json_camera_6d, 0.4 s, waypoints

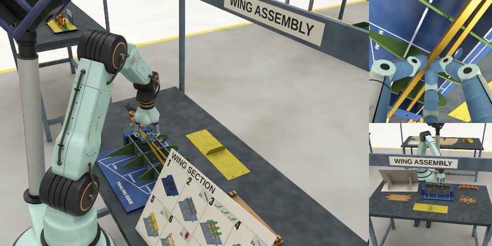R -142 63 1408, -3 84 54, 87 -24 43, 2, tips 0 -13 146, 4 5 145, -6 5 144. Base. Camera 939, 1 -84 -54
{"arm": {"position": [-0.142, 0.063, 1.408], "rotation": [-0.491, -0.482, 0.726, 0.870, -0.243, 0.428], "gripper": 0.002, "thumb": [0.000, -0.013, 0.146], "index": [0.004, 0.005, 0.145], "middle": [-0.006, 0.005, 0.144]}, "base": [0.000, 0.000, 0.000]}

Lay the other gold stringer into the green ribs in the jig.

{"arm": {"position": [-0.149, 0.064, 1.414], "rotation": [-0.490, -0.487, 0.723, 0.871, -0.238, 0.430], "gripper": 0.017, "thumb": [0.000, 0.009, 0.132], "index": [-0.019, -0.012, 0.125], "middle": [0.016, -0.009, 0.126]}, "base": [0.000, 0.000, 0.000]}
